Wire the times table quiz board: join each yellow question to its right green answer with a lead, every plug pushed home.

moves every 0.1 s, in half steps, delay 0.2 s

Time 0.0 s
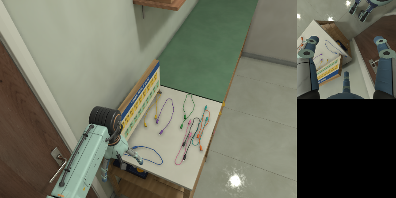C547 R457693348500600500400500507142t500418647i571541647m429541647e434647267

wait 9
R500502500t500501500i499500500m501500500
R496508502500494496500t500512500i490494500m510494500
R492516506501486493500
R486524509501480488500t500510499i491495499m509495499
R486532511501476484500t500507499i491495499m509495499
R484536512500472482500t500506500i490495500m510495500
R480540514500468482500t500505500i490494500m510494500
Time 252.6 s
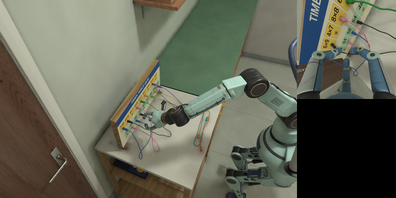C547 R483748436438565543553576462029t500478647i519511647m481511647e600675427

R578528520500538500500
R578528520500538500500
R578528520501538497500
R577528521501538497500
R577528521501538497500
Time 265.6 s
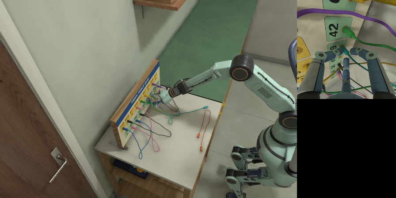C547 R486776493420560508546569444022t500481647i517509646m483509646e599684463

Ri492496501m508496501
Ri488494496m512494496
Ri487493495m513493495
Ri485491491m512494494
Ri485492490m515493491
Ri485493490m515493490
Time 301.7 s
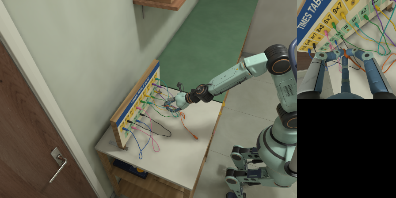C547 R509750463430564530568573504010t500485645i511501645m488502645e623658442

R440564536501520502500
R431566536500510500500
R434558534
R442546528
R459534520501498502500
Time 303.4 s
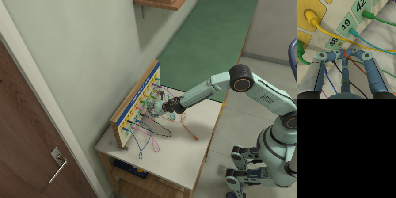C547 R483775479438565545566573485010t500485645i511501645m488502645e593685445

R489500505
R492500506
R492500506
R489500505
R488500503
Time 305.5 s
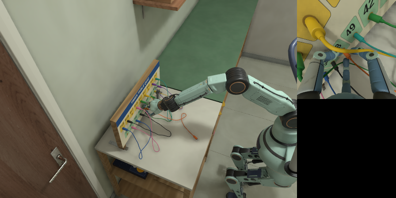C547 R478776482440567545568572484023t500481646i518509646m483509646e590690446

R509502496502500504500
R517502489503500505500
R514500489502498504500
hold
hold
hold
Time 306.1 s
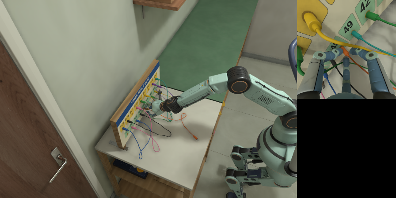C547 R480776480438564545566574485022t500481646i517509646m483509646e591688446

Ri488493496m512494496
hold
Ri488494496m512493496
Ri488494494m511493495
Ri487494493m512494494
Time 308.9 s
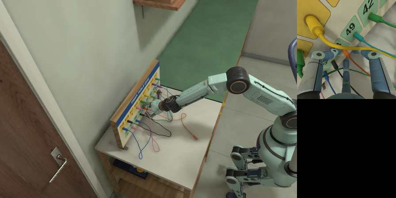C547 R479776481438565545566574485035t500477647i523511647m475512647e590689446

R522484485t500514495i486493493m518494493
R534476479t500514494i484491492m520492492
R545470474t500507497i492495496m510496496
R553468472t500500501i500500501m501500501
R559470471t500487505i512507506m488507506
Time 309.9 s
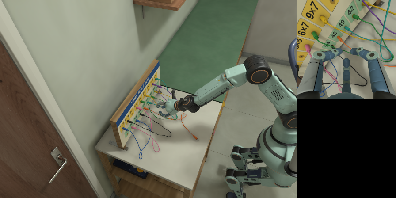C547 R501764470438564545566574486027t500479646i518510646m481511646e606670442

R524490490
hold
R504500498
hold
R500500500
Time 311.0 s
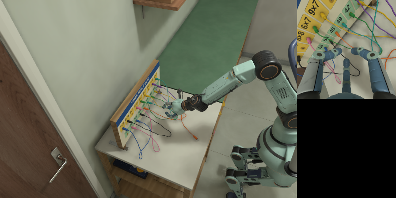C547 R509761466437566541569572490028t500478646i519511646m481511646e614664441

R518508491499464489500
R519508493497464490500
R518508491497464490500
R518510491497464490500
R518510491498462492500
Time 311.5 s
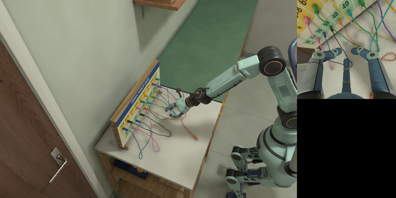C547 R514763463433572519574566512028t500478646i519511646m481511646e619661445

R518510491498462492500
R516508492498464492500
R516508492498462492500
R516510492497462493500
R516510492497464495500
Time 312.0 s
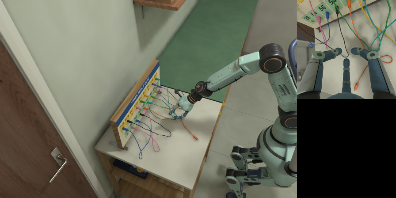C547 R518766460437577495571560538028t500478646i519511646m481511646e621660448

R516508492497464495500
R516508492497464495500
R515510490497462495500
R514510491496462495500
R514508493496462495500
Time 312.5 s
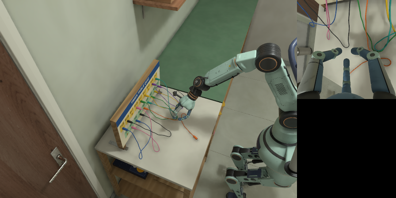C547 R523768457447580473557558559028t500478646i519511646m481511646e619662452

R514508493496462495500
R514508491496464495500
R514510491494464496500
R512508492494464496500
R512508492494462496500
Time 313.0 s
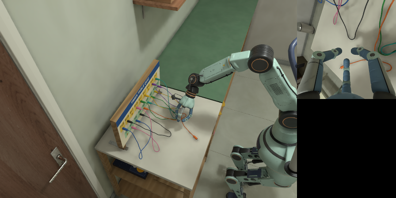C547 R528771454463581454535558573028t500478646i519511646m481511646e614667456

R514508491494462496500
R514508491494462496500
R512508492494464496500
R512508492494464496500
R511508490492464497500
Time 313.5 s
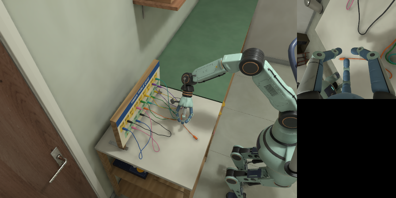C547 R532773452485579440510561578028t500478646i519511646m481511646e608674460

R511508490491464495500
R511508490493464495500
R511508490491464495500
R511510490491464495500
R512510492491462495500
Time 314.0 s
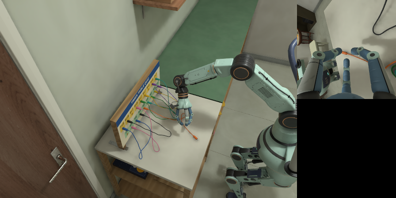C547 R536775449509575434486567573028t500478646i519511646m481511646e600683462

R511508490491464495500
R511508490490464494500
R513510489492466493500
R514522487492470493500
R513534485493476495500
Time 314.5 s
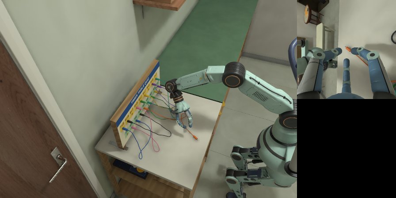C547 R540777447536568436466574559028t500478646i519511646m481511646e591694462

R510536488
R506532490
R505518496500500500500
hold
hold
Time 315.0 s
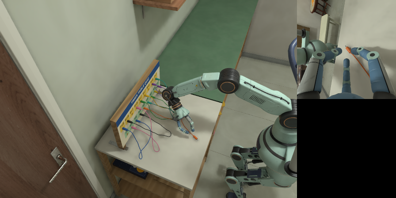C547 R543785444547564439461577551028t500478646i519511646m481511646e586703460

R505506496
R513512489
R518518482500502500500
R522524481
R518528482500502500500
R512528488
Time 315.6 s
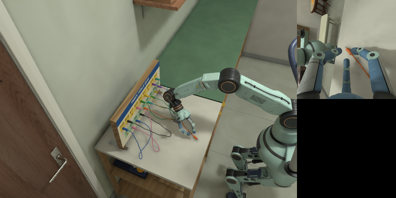C547 R545787442546564439461577551028t500478646i519511646m481511646e587701460

R505524493
R503518496
R502514499
R502512499
Rm500501501
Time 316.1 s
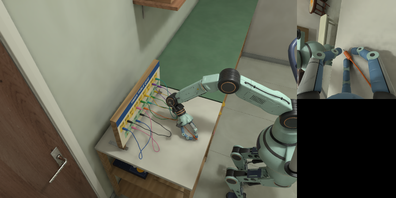C547 R548794439546564438462577551028t500478646i519511646m481511646e586702459

Ri500503501
Ri500504501m500504502
Ri500505501m500505502
Rt500506500i491498501m509498501
Ri486495495m517494492
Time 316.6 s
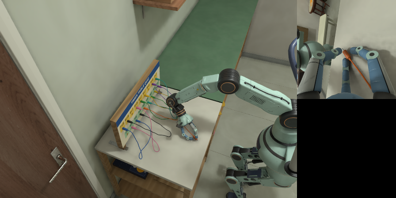C547 R548795439545564438461577551026t500478646i519508646m481508646e586702459

Rt500505500i488496495m516495491
R500502500i494501498m511499494
Ri493502498m508501496
Ri493502499m507502498
hold
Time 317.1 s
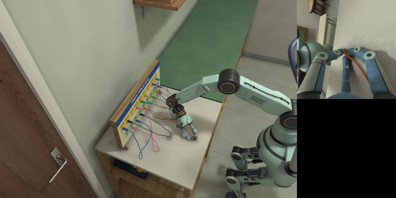C547 R548795439546564438462577551011t500484647i514504645m490504643e586703459

Ri493502498m506500497
Ri493503498m506499497
hold
hold
Ri483494490m514493492
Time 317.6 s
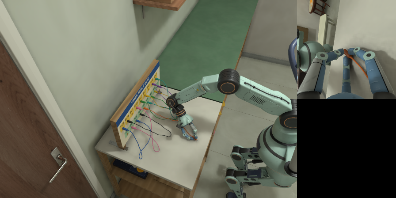C547 R548795439546564438462577551012t500484647i514505646m490505643e586703459

hold
Ri484495491
Ri485497493m513498494
Rt500501500i485498493m513499494
hold
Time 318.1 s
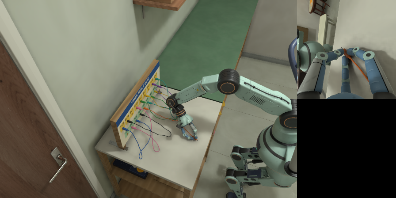C547 R548795439546564438462577551010t500484647i513502644m490501643e586703459

Rt500502500
hold
hold
hold
R500480500
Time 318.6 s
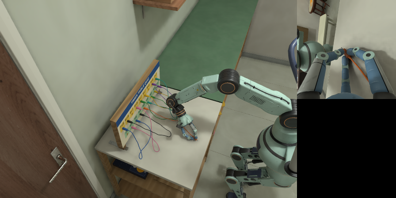C547 R548795439546564438462577551010t500485647i513502644m490502643e586703459

R498460501501504502500
R494456510502514504500
R490462516504524505500
R485470520506530508500
R484478523505534511500
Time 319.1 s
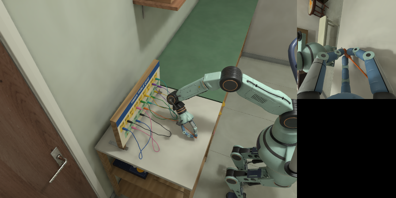C547 R547789439542565437463576554010t500485647i513502644m490502643e589698459

R484482523504536509500
R484484523506536508500
R484484523506536508500
R484482523506536508500
R484482523505536506500
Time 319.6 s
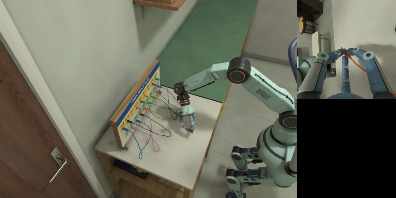C547 R542783445515571431477570567010t500485647i513502644m490502643e597686463

R482484522507534505500
R482484522508534507500
R484482521506536508500
R483480524505538506500
R483482524507536505500
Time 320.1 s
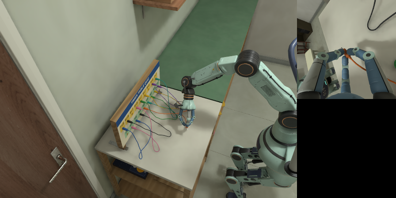C547 R537779451488575435496565576010t500485647i513502644m490502643e605677463

R482482522507534505500
R480482523505536506500
R480482523505536506500
R480480523505538506500
R480480523504538505500
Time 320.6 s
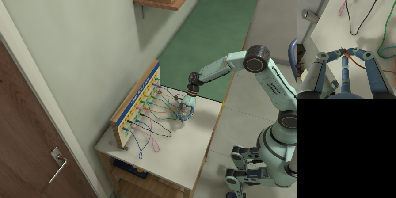C547 R531774458464577447519562576010t500485647i513502644m490502643e613670461

R480480523504536505500
R478480524504536505500
R478482524503536505500
R478480524503536507500
R476480525503536507500
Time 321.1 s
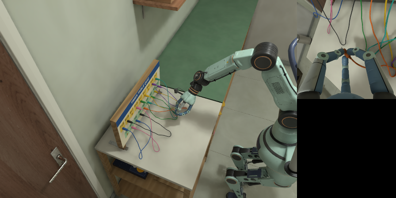C547 R525768465445576466542560568010t500485647i513502644m490502643e619664457

R476480525503536505500
R477480527503536505500
R477478527501536506500
R476478525501536506500
R475478526501536506500
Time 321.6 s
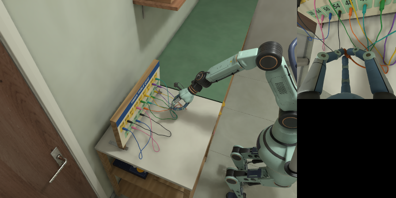C547 R518763473433573489559562552010t500485647i513502644m490502643e622661454

R475478526499536507500
R475480527499538507500
R476480525498536505500
R475478526497536508500
R473476526497536508500
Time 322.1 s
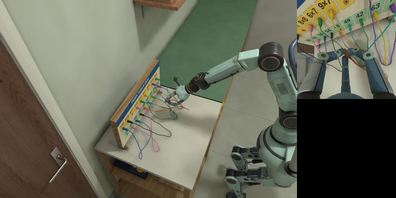C547 R512757481429569513569566529010t500485647i513502644m490502643e621661451

R475478526496536506500
R473478526496536506500
R473480526495536509500
R471482527495534509500
R458494529496526506500
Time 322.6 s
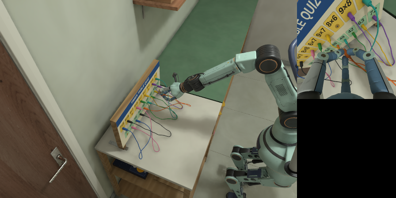C547 R505751488433566534571571502010t500485647i513502644m490502643e617663450

R448508530497516504500
R452514525
R468510517
R484504508
hold
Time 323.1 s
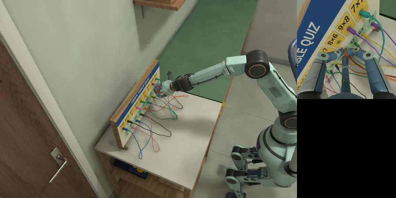C547 R494751496438565544566574486010t500485647i513502644m490502643e608670451

hold
hold
hold
hold
hold
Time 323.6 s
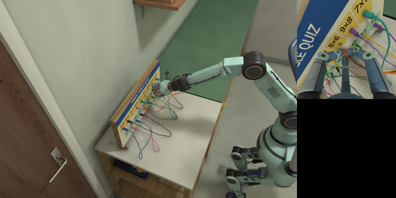C547 R492752497437564544566574486010t500485647i513502644m490502643e606672451

hold
hold
hold
R501500502500502500500
R497504504501506502500
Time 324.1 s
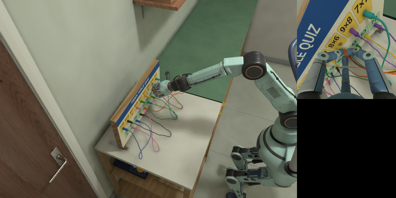C547 R492752497437564544566574486010t500485647i513502644m490502643e606672451

R491508504502508504500
R487508506
R489504505
R491500504
R491500504
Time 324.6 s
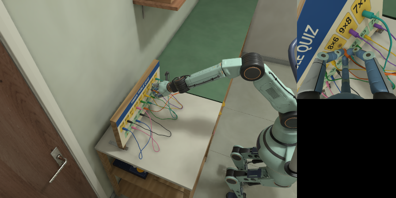C547 R491753498438563547564575484010t500485647i513502644m490502643e604674451

R489500505
R489500505
R489500505
R490498507
R492500506
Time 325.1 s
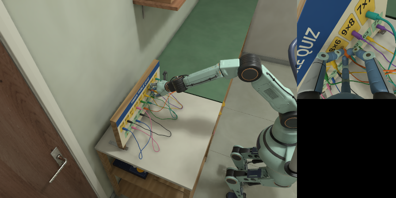C547 R488753499438563547564575484010t500485647i513502645m490502643e602676452

hold
R496500502
hold
hold
hold
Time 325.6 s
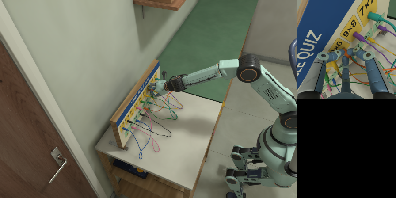C547 R487753500438563547564575484009t500486647i513503645m490502643e602677452

Rt500494500i493499497m505500497
Rt500489500i507504499m493504499
Rt500492500m493504499
Rt500498500i508504499m492504499
Rt500499501m492505499
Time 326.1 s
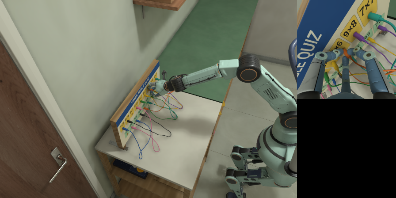C547 R487753500438563547564575484015t500481647i514504644m488504642e602677452

Rt500500502i501501501m496502500
Rt500500503i499499501m499501501
Ri498499501
Rt500498502m501499501
Rt500496501
